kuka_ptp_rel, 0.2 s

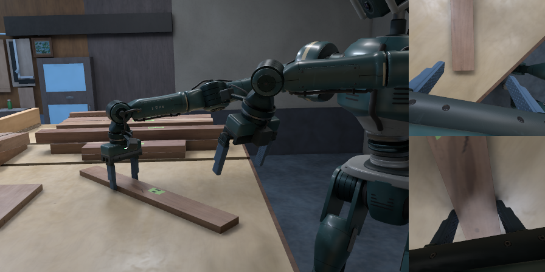R joints 70 46 -58 32 -111 87 -110, 547 -548 17, 0 1 -100, 100 4 0, 66. L joints 98 -4 -99 61 -66 67 -41, 498 -151 144, -3 -38 -92, -98 19 -4, 110. Torso joints 419. Camera 1103 345 398, -69 -69 -24, -70 71 -2

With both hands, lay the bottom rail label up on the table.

R: PTP_REL {A1 -0.15, A2 0.15, A3 -0.04, A4 0.41, A5 0.09, A6 0.00, A7 -0.57}
R: GRIP(55.8)
L: PTP_REL {A1 -3.10, A2 -2.29, A3 -1.63, A4 -4.43, A5 -1.07, A6 -3.70, A7 4.67}
